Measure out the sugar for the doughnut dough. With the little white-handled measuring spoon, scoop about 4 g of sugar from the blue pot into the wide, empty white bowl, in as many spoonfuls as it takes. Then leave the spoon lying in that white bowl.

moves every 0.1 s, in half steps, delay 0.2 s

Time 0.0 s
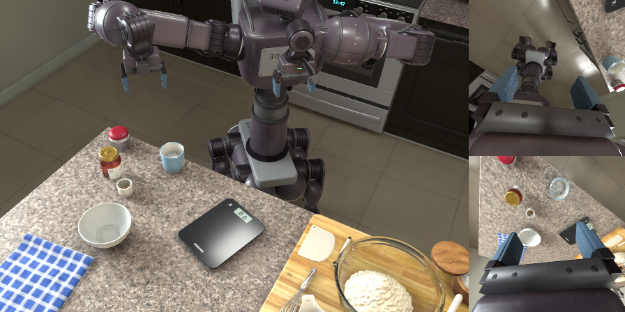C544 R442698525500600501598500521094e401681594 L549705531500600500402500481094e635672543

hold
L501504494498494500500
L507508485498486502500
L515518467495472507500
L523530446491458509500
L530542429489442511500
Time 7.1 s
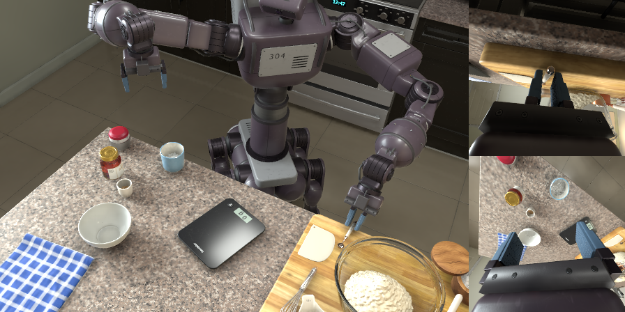C544 R442698525500600501598500521094e401681594 L591770456466580451583501444018e658723549

L477504470526500482500
L484504477523500484500
L493502487513500491500
L498500496
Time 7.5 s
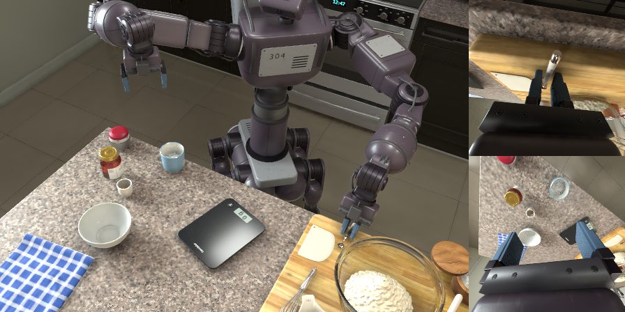C544 R442698525500600501598500521094e401681594 L587771450477591467583500444018e641719540

hold
hold
L500502500500500500482
L500502500
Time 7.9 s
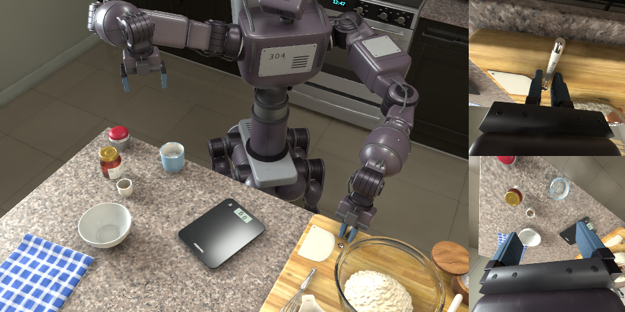C544 R442698525500600501598500521094e401681594 L586771448481594472583500444018e635718538

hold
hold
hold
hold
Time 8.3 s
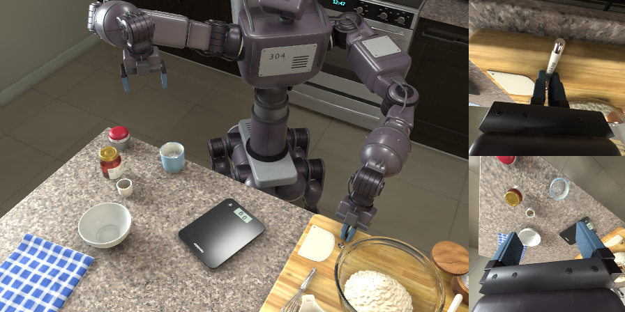C544 R442698525500600501598500521094e401681594 L586772448481594472583500444008e635718538

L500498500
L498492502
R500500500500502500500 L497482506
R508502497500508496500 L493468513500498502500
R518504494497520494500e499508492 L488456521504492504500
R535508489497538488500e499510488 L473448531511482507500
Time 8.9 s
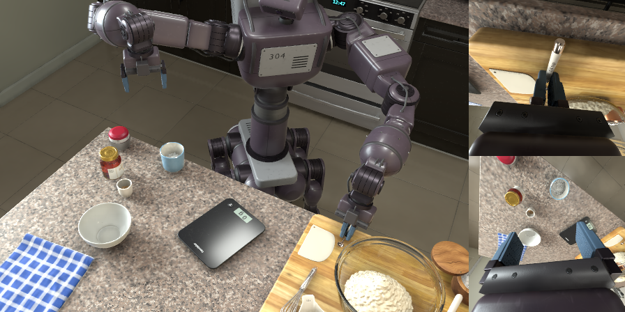C544 R442698525500600501598500520094e401681594 L586770449481594472583500444008e636718538

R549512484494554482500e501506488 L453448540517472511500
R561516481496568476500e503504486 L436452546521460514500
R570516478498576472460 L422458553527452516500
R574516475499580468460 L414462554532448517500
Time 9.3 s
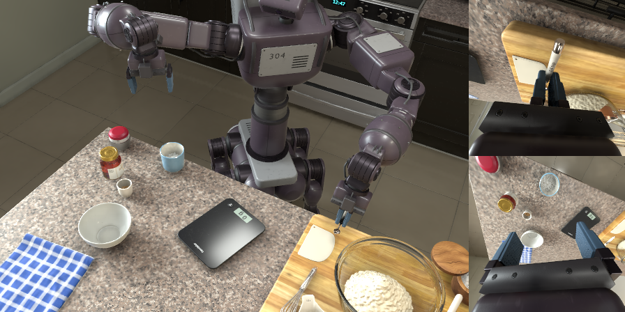C544 R449699523508600497600492496094e401682592 L580760455479595476589508454009e638712538

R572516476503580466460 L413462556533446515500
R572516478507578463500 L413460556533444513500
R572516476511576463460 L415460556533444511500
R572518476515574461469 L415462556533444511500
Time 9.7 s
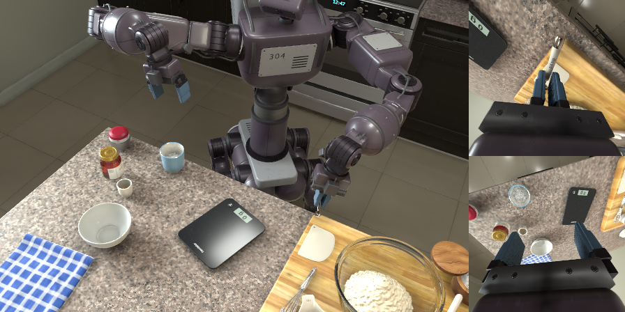C544 R463703518525596488579473444082e402682589 L564752466475596488597524492009e633708537

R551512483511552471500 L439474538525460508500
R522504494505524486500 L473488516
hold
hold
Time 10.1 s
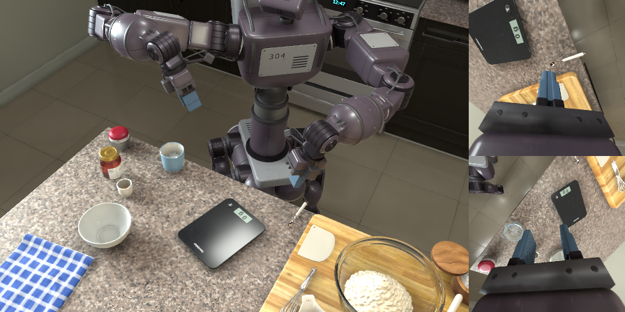C544 R477706514540590481535466413037e404681587 L547744476470596499590528532000e626705535

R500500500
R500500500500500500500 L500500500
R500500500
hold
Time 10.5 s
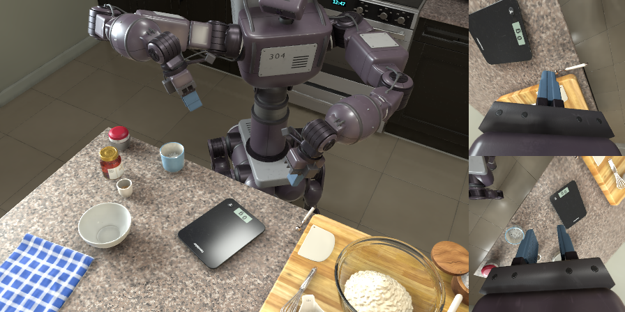C544 R477706513541589480533465412036e403681587 L547744477470595499590528534000e626705535

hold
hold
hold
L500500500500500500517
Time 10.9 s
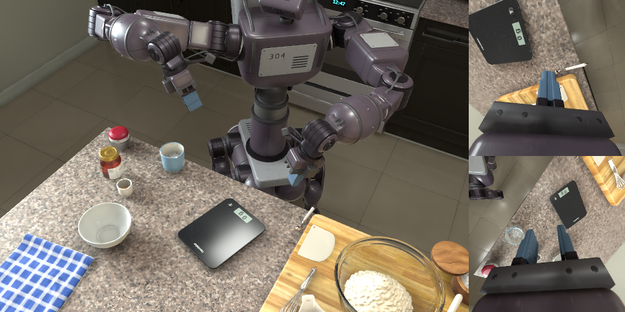C544 R477706513541589480532465412036e403681587 L547744477470595499590528533000e626705535

L502504500498506498500
L506512499497514494500
L512524499493526491500
L518534498491538487500
L524542498491550485500
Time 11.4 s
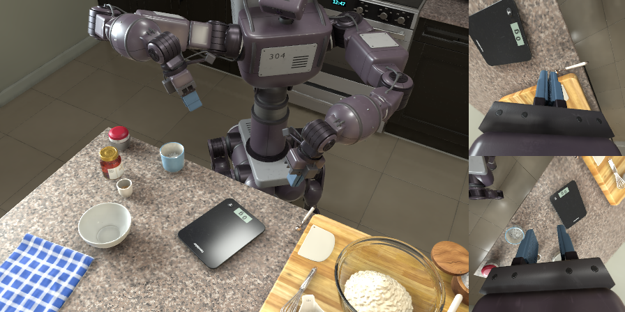C544 R477706514541589480532465412036e403681587 L548745477472596500592527529010e626705535

L526548498490558481500
L528552496490562481500
L528554498492562481500
L528552496494558480500
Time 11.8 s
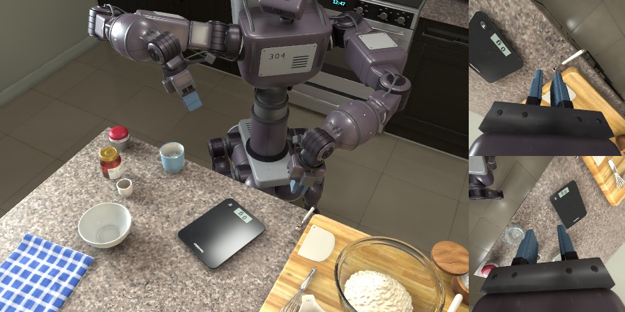C544 R477706513541589480532465412036e403681587 L552753476482598500598518495017e625708535

L526554496496552482500
L522554494497540488500
L518556494499526492500
L514550495500514496500
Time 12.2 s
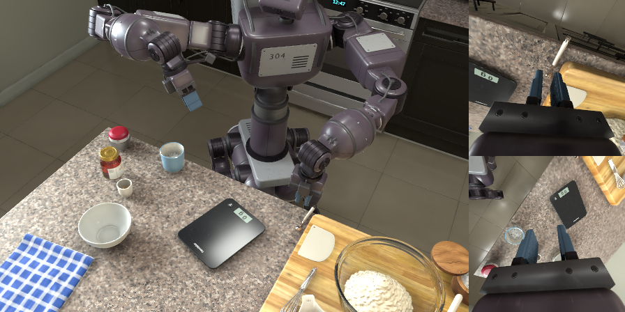C544 R477706513541589480532465412036e403681587 L558764475496600500589504455017e623711535

L510544495
L506532497
L504520498
hold
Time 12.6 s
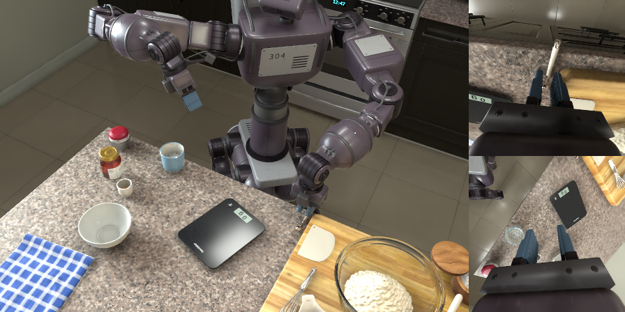C544 R477706513541589480532465412036e403681587 L561775474500600500583500444017e622716535

hold
hold
L500502500
L500506498500502500500
L500510498
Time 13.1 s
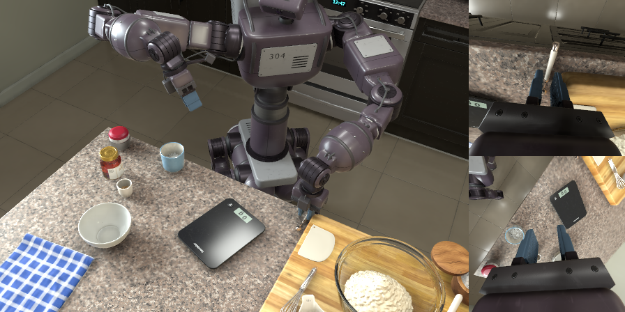C544 R477706513541589480532465412036e403681587 L561777474500600500583500444017e622717535

L500510498500504500500
L502510498
L502510500
L500512500
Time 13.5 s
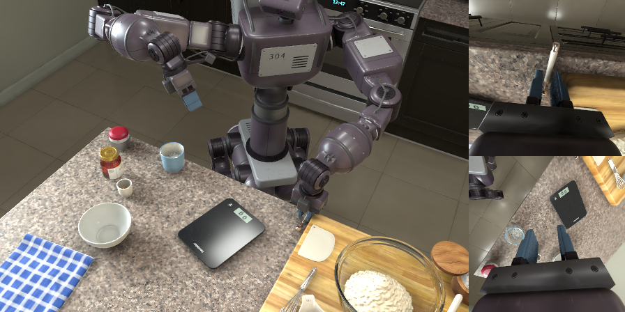C544 R477706513541589480532465412036e403681587 L561779474500600500582500443017e621718535

L500512500
L500512500
L500510500
L500512500
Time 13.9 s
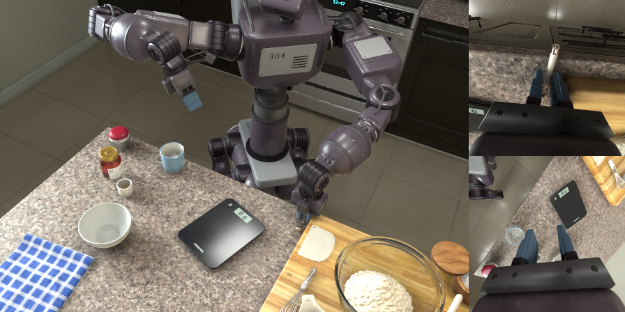C544 R477706513541589480532465412036e403681587 L561781474500600500582500442017e621719535

L500512500
L500512500
L500500500
hold
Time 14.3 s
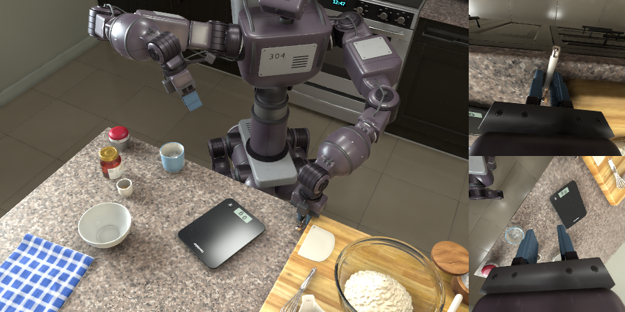C544 R477706514541589479532465412036e403681587 L561783474500600500582500442017e621720535

hold
hold
hold
hold
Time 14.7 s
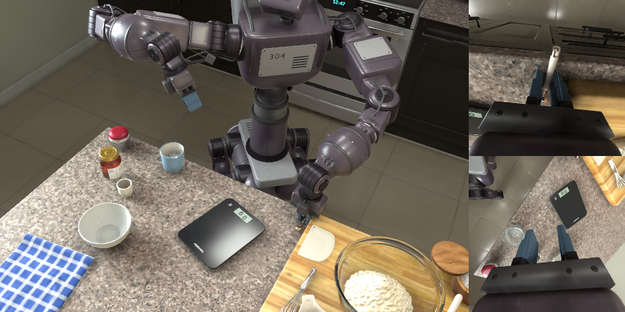C544 R477706513541589480532465412036e403681587 L561783474500600500582500442017e621720535

L500500500500500500490
hold
R500500498504508498500 L496494498
R502502496507518493500 L492484497
R503504492515534487500 L481470494
R505506488521548482500 L473458490500496502500
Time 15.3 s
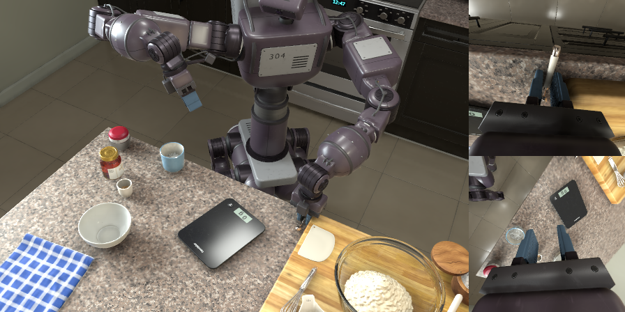C544 R477706513541589480529466410036e403681587 L561782473500600500582500442013e621720535

R507506485526562478500 L459448494497482508500
R509506483532570473500 L452444498495468514500
R511506483534572471500 L442442505494454523500
R508506481534572471500 L435444510493440529500
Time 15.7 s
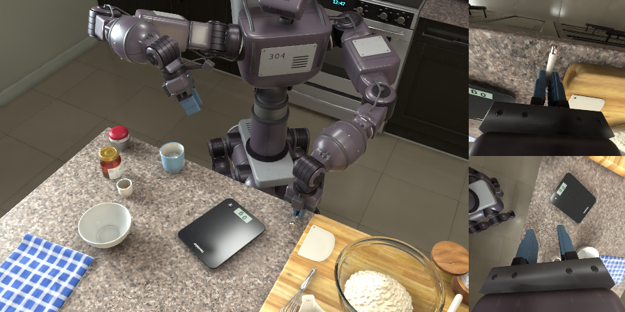C544 R478707511545587478490480403036e404681586 L554773472496600499586503449008e617716534

R506508481535572469500 L431448514495432535500
R508506481537572469500 L431446516498428540500
R509508483539570468500 L431446516502428542500
R509506483539568468500 L429446516506430544500
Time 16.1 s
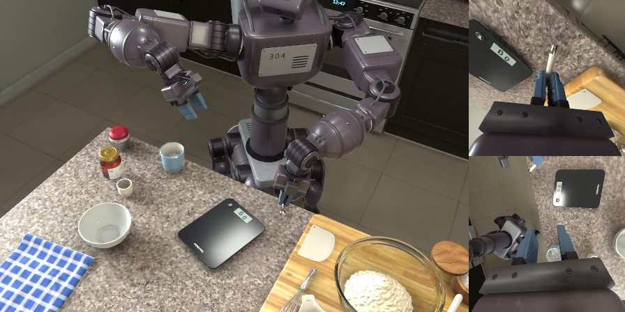C544 R480708507551582474442511420036e404681586 L541762474477597489597522489008e619713534

R506506481541568466500 L429446516510434547500
R506506481541568466500 L429446516515436551500
R508508481543566466500 L431446516519436551500
R509506483543564466500 L429444516521440552500
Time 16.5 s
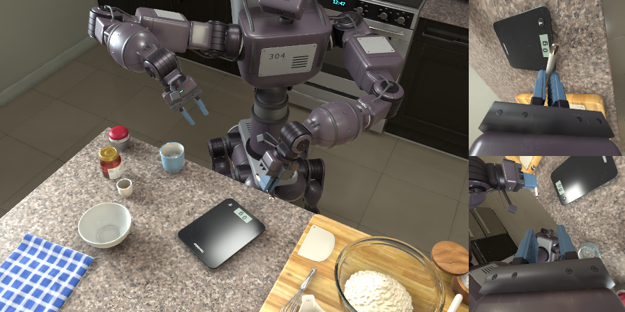C544 R482710503556578471419545464036e404681585 L526750478455586477579550535008e621713534

R507506483545564464500 L429442516525444554500
R507506483547564464500 L433446516527446556500
R508508481547562464500 L439450515527452554500
R508508481547560464500 L447456513524462548500
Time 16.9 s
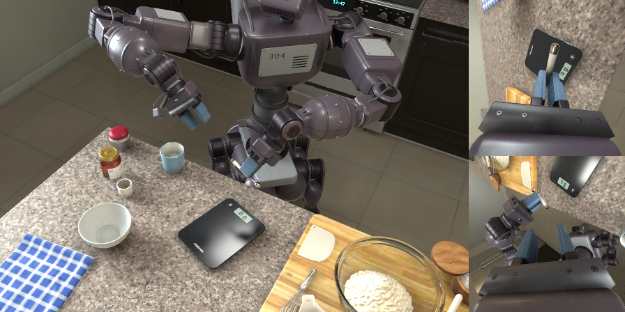C544 R483711500561573468429568519036e405680584 L512738481437571467535563569008e620716535

R508508481549558462500 L463468509519474534500
R508506481547556464500 L476480506512484521500
R513512483541548468500 L490490503505492512500
R519516482532536475500
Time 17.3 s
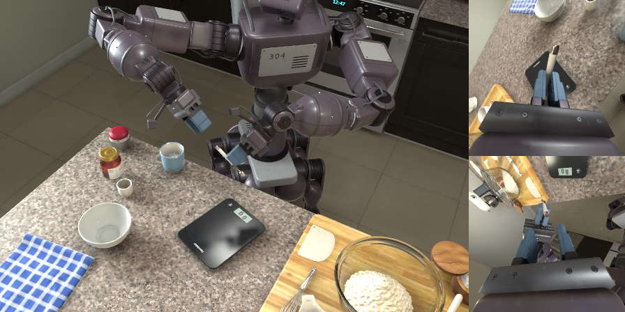C544 R485713496565567466466567566036e405680582 L502730484427556461498555583008e616721535

R523520484521522484500
R523520484509512493500
R517516490504504498500
R512510495 L500500500
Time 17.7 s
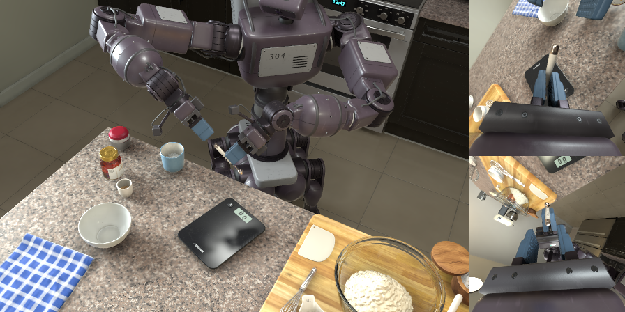C544 R489716492567564464493555583036e407678579 L501729484426554460494554584008e615722535

R506506497500500500500
hold
hold
hold
